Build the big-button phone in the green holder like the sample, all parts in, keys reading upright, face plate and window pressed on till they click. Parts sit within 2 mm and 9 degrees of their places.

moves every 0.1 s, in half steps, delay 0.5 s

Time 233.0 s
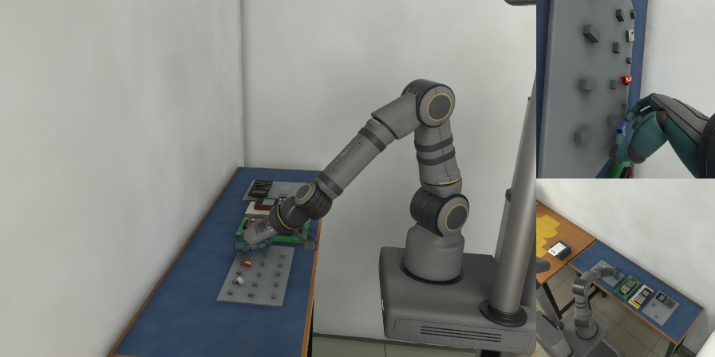C520 R490630490479577561405500467015t514520590i515558591m505536561e583544489

hold
R498498502
hold
hold
R500500502
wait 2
R500496504492500495500t500501500i500499500
R499490506477500492500t500503499i500498499m500500498
R499486506465500486500t500501500i500499500m500500501
R499486506457500486500t500502499i500498499m500500499
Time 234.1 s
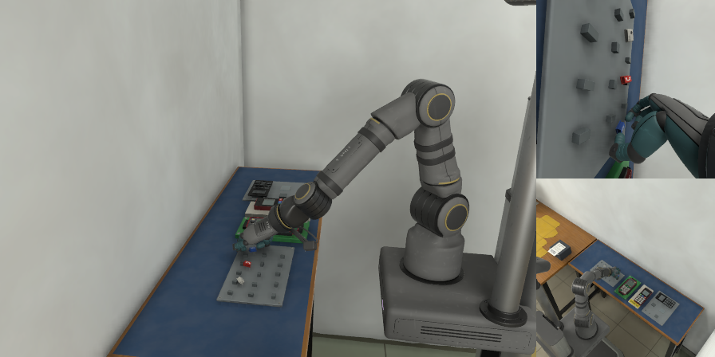C520 R490630490479577561405500467014t514521590i515558591m505536562e583544489

R497488506457500486500m500500498
R495490508455500485500t500500501i500499500m500500501
R495492508457500486500t500501500i500499500m500500499
R495496508453500485500t500500501i500501501m500500502
R497498508447500483500e483504534
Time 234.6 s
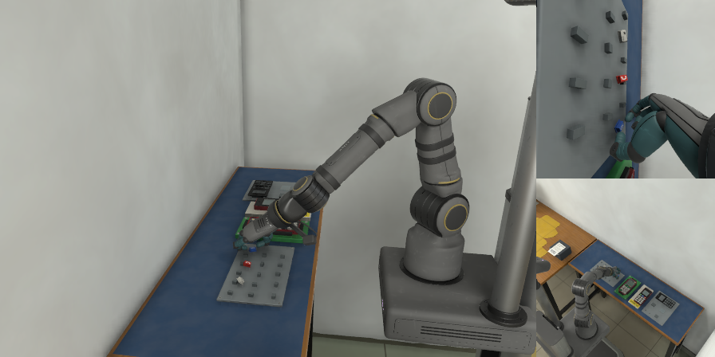C520 R490630490482583553405501468012t514522590i515556591m505536561e585543490

R495498508439500482500
R495498508436500480500
R495502506438498482500
R495506506443498482500
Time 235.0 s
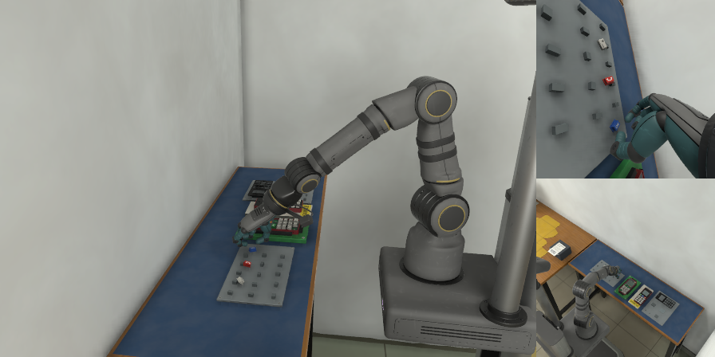C520 R490628491490595531405501468010t514523590i515555591m505536561e586543493

R495506506461500488500
R498504504479500494500
hold
hold
